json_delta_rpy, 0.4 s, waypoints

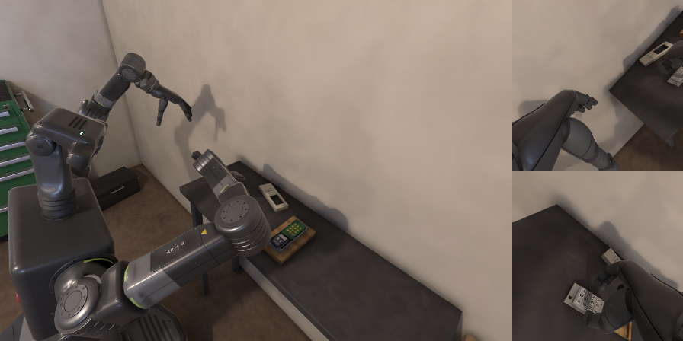R 544 -1 911, 0 0 -100, 100 8 0, 44, tips 15 18 124, 23 77 125, 6 77 125, -10 41 66, -22 39 60. L 472 285 1122, 0 0 -100, -99 17 0, 96, tips 15 12 123, 21 -106 124, 4 -106 125, -13 -107 122, -28 -104 102. Base. Camera 142 -584 1540, 54 61 -58, 78 -63 6

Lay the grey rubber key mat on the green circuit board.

{"right": {"position": {"x": 0.7, "y": 0.7, "z": -19.3}, "grip": 0.43, "thumb": {"thumb_x": 0.0, "thumb_y": 0.1, "thumb_z": 0.6}, "index": {"index_x": 0.0, "index_y": -2.1, "index_z": 0.1}, "middle": {"middle_x": 0.0, "middle_y": -1.0, "middle_z": -0.5}, "ring": {"ring_x": 0.1, "ring_y": -0.4, "ring_z": 0.1}, "little": {"little_x": 0.4, "little_y": 0.2, "little_z": -0.4}}, "left": {"position": {"x": 0.1, "y": -0.4, "z": 0.2}, "rotation": {"roll": 0.1, "pitch": 0.0, "yaw": 0.0}}, "base": {"forward": -0.5, "left": 0.0, "turn_left": 0.0}}
